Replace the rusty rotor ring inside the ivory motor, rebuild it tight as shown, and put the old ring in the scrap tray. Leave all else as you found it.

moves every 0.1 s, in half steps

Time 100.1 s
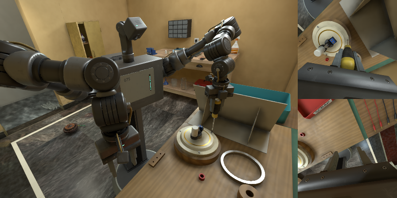C528 R478597326500600500417500444056e417514336 L579600402501600500600499500029e603516457

L497490503500594500500e488482506
L497496503500624500500e493488503
L500500502502632500500
L502500502502632500500
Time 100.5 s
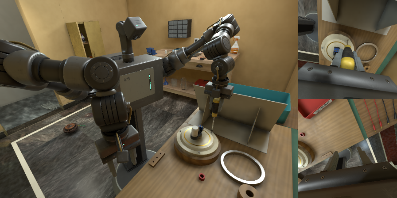C528 R477597326500600500417500444056e417514336 L578600402500600500568500427029e602513458

L502500502500632500500e493490505
L502498502500632500500
L502498502500632500500
L502498502500632500500e493490503
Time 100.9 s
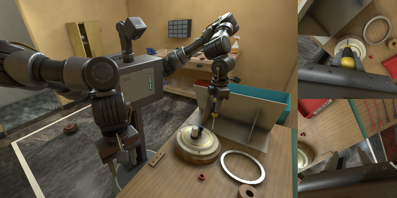C528 R477597326500600500417500444056e417514336 L579600403500600500486500401029e601512458

L502500500500632500500
L502500500500632500500
L502500500500632500500e491488502
L502498500500632500500
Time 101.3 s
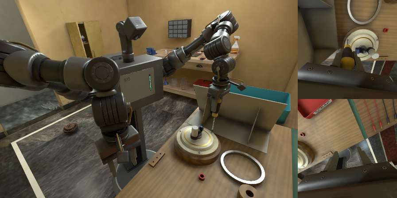C528 R478597326500600500417500444056e417514336 L579600403500600500414500450029e599510459

L502498498500632500500
L502498498500632500500e504506501
L502500498500632500500
L500500498500632500500
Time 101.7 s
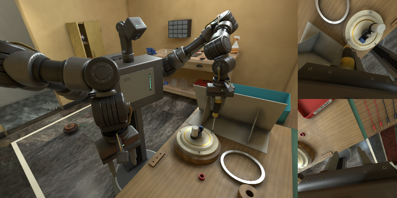C528 R477597326500600500417500444056e417514336 L580600403500600500407500536029e599510459

L500500498500632500500
L498498498500632500500
L498500498500634500500e502502498
L498500498500632500500
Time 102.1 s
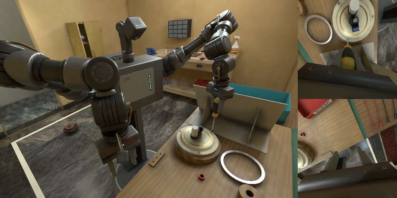C528 R477597326500600500417500444056e417514336 L579600402500600500470501596029e599509458

L500502498502624500500
L500510500502582500500
L498518500500532500500
L498516502500482500500
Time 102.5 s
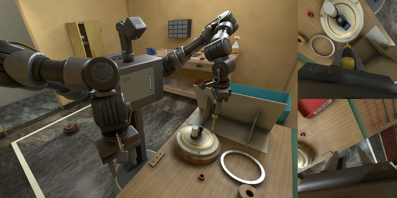C528 R477597326500600500417500444056e417514336 L579602402500600500515500599029e599510457

L500508502500456500500
L502506500500462500500
hold
L502506500500494502500
